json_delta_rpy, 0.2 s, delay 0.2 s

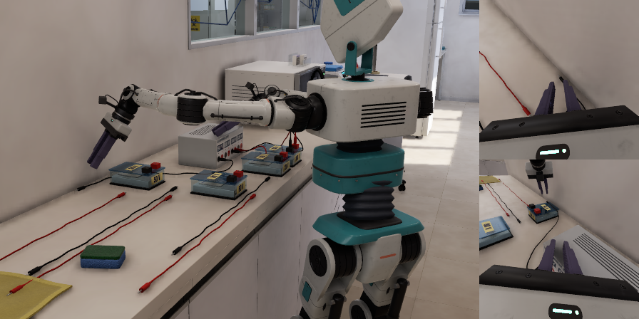R 531 286 1056, 5 86 -50, 100 -6 0, 20. L 430 770 1016, 8 55 -83, 98 10 16, 22. Base. Camera -1421 1137 1538, 87 -42 -27, -43 -90 1

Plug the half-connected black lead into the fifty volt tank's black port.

{"left": {"position": {"x": 1.6, "y": 4.3, "z": -5.7}, "rotation": {"roll": -0.1, "pitch": 0.0, "yaw": 0.5}}}
